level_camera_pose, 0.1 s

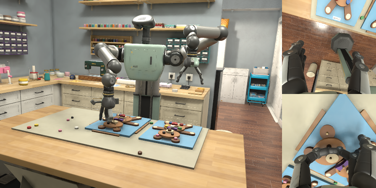R -165 413 1256, 0 100 -1, -40 1 92, 0, tips 0 -8 127, 23 82 143, 0 4 128, -23 82 143. L 311 191 1459, 0 100 0, -98 0 21, 126, tips 0 76 145, 23 -74 147, 0 -74 147, -23 -74 147. Base. Camera 1324, 1 19 98, 100 -4 0
R459603564500600499460501592000t500500500i500500500m500500500r500500500 L578548615500600500402500521126t500500500i500500500m500500500r500500500 B500500500

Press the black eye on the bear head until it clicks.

R459604564500600499460501592000t500507497i500496502m500487493r500498501
